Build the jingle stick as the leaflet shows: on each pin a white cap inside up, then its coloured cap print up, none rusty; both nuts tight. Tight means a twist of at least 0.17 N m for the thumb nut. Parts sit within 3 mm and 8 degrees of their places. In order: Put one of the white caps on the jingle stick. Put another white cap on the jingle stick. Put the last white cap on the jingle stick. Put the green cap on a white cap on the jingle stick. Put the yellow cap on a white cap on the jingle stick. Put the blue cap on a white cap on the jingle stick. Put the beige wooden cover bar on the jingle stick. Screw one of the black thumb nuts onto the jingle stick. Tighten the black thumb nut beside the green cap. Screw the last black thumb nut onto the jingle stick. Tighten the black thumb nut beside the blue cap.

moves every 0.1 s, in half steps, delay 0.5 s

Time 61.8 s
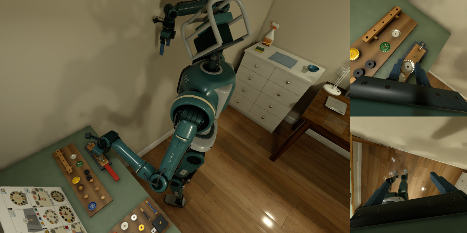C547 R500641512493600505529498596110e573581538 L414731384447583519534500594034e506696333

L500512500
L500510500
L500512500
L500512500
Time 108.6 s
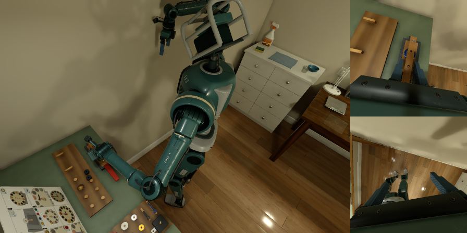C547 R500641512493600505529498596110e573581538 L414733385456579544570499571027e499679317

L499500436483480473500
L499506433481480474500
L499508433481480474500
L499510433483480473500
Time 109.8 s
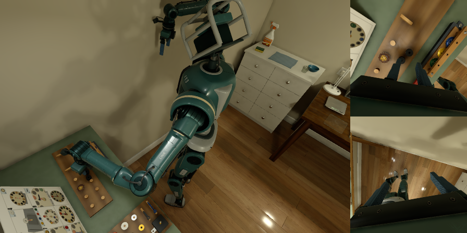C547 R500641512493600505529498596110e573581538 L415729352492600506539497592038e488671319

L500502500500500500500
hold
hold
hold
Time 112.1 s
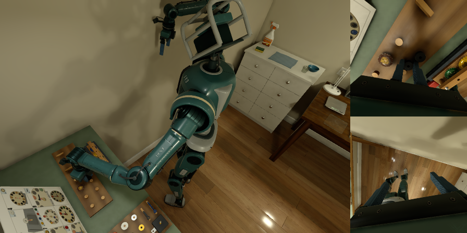C547 R500641512493600505529498596110e573581538 L414739350500600501533499594023e485674324

L519456526500464500500
L525464534500464500500
L531480541502464499500
L534490547502464499500
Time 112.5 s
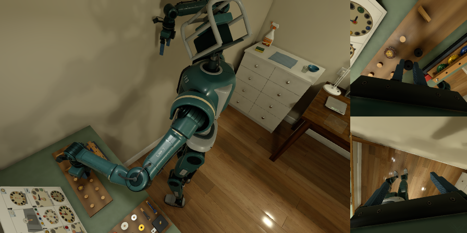C547 R500641512493600505529498596110e573581538 L415728350499600501519500598023e485671322

L535498549500464500500
L534500547500464500500
L532504546502464499500
L530508543502468499500
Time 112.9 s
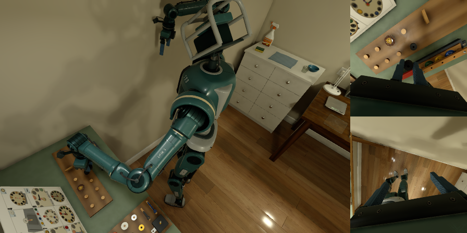C547 R500641512493600505529498596110e573581538 L420720357499600500493499600023e486671321

L523516531499478498500
L512520518500490500500
L506516508
L503508503
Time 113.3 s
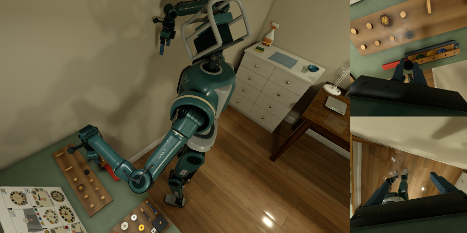C547 R500641512493600505529498596110e573581538 L427720367499600500466499594023e488675323

L500502500
hold
hold
L491510495
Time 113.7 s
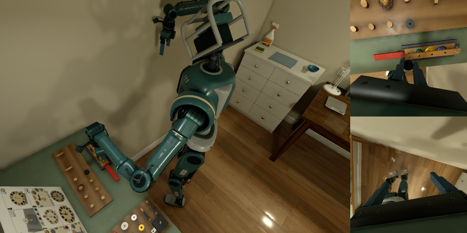C547 R500641512493600505529498596110e573581538 L430724372499600500457499590023e488678324

L485522491
L489526493
L496524498
L500518500500498500500
L501512502
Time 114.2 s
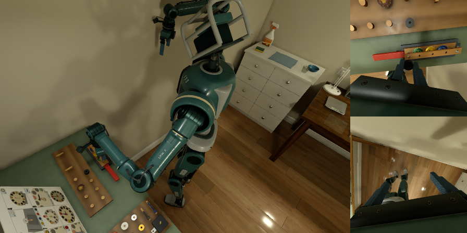C547 R500641512493600505529498596110e573581538 L430724372499600500457499590023e488678324

L500508500500500500500
L500506500
hold
hold
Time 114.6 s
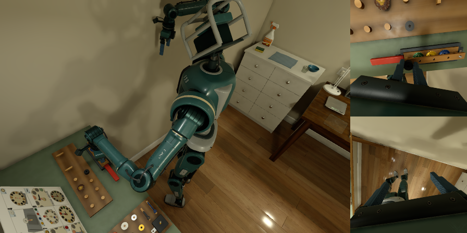C547 R500641512493600505529498596110e573581538 L428729371499600500457499590023e489679325

L500504500500544500500
L500504500500588500500
L500506500500608500500
L502506499500612500500
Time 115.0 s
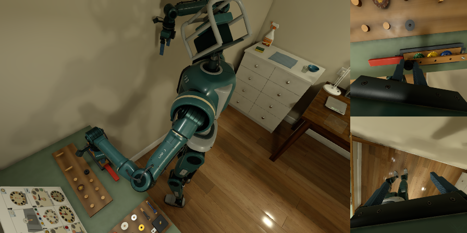C547 R500641512493600505529498596110e573581538 L428731371500600500457500590023e489679325

L502506499500610500500e495488494
L500506497498610501500
L500506497498608501500
L500506497499608498500
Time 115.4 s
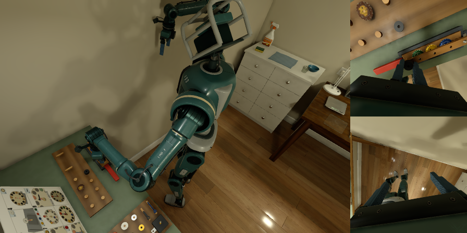C547 R500641512493600505529498596110e573581538 L428730371500600501505499600023e487676324

L500506497499612498500
L499506496498612501500
L499506496498610501500
L498506494498610501500
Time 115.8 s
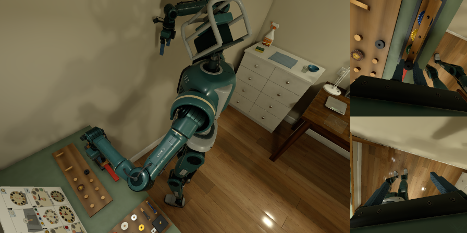C547 R500641512493600505529498596110e573581538 L428730371500600501575500566023e486673322

L498506494498608501500
L496506495498608501500
L496506495498610501500
L495506497498610501500
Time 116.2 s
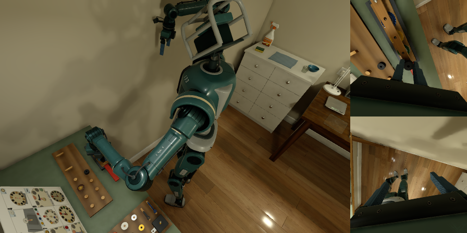C547 R500641512493600505529498596110e573581538 L429730371501600501600499492023e484670321

L495506497498612501500
L495506497500610500500
L495506497501608502500
L494506499500604503500
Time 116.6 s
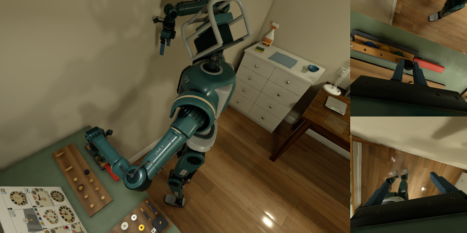C547 R500641512493600505529498596110e573581538 L429730371501600500565500424023e483667320

L494506499500576503500
L494506499501544502510
L496506501500518500508
hold
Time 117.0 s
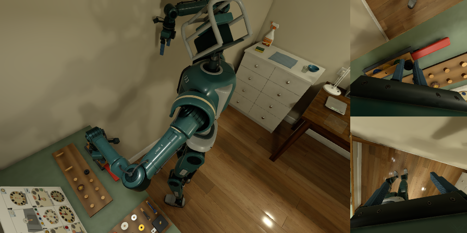C547 R500641512493600505529498596110e573581538 L429730371501600500491500400023e483664320

hold
L500498500501492502500
L500500500501454502500
L500500500500412500500
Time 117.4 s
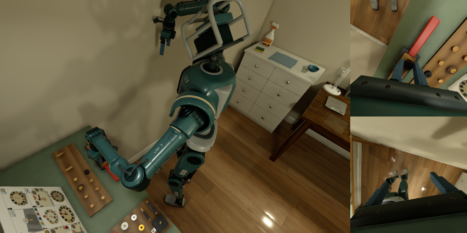C547 R500641512493600505529498596110e573581538 L428731371501600500455500411031e482664320

L500500500500390500500e504514505
L500500500500388500500
L500500500500386500500
L498500501500386500500
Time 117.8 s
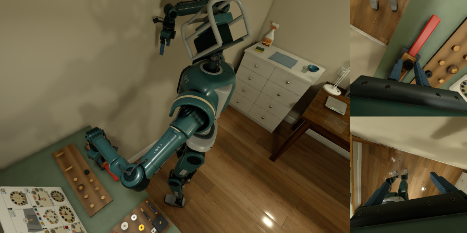C547 R500641512493600505529498596110e573581538 L428731371500600500467500406031e482664320

L500500500500386500500
L500500500500386500500
L500500500500386500500
L500500500500386500500
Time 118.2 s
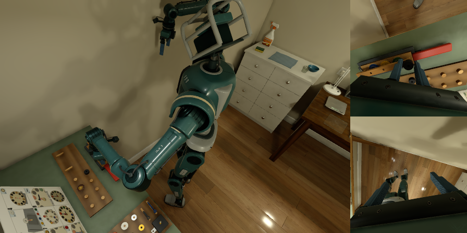C547 R500641512493600505529498596110e573581538 L428731371500600500545500411031e483666320

L500500500500386500500e508520506
L500500500500386500500
L500500500500386500500
L498500501500386500500
